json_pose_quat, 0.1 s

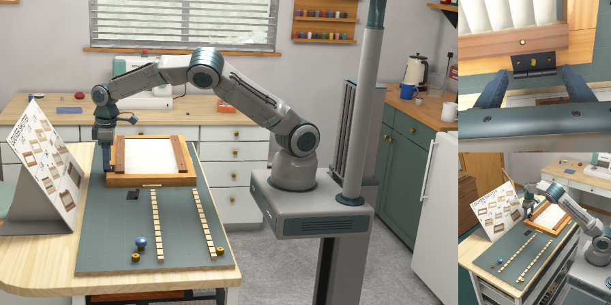R 653 -135 73, 0 0 -100, 5 100 0, 70. Base. Camera 624 1550 708, -21 -92 -33, -98 20 6
{"arm": {"position": [0.653, -0.135, 0.073], "rotation": [0.001, 0.024, 1.000, -0.001], "gripper": 0.070}, "base": [0.000, 0.000, 0.000]}

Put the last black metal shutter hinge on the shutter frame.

{"arm": {"position": [0.647, -0.125, 0.089], "rotation": [0.001, 0.167, 0.986, -0.001]}}
